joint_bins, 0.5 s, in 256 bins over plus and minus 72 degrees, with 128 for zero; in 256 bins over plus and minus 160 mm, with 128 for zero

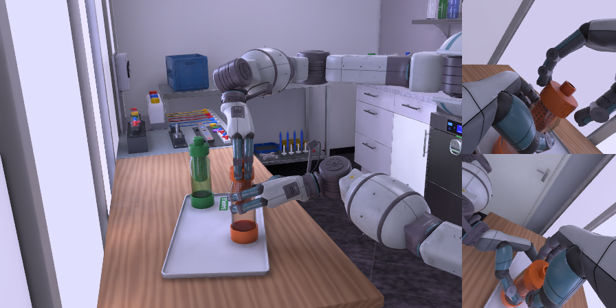R joints 114 70 -87 100 112 -63 -38, 694 -354 205, 1 -1 -100, 46 89 -1, 64, tips 21 16 153, 30 100 155, 6 100 155. L joints 77 4 -80 99 -16 -70 149, 703 -356 125, 47 -81 -34, -87 -49 -3, 54, tips 27 -20 153, 31 -93 154, 4 -95 155. Torso joints 475. Camera 1197 619 576, -41 -86 -29, -89 45 -5

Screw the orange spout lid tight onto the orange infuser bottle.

126 115 132 108 145 93 71 137 128 128 128 128 128 128 128 128 128 128 128 128 128 128 128 128 84 128 128 128 128 128 128 128 128 128 128
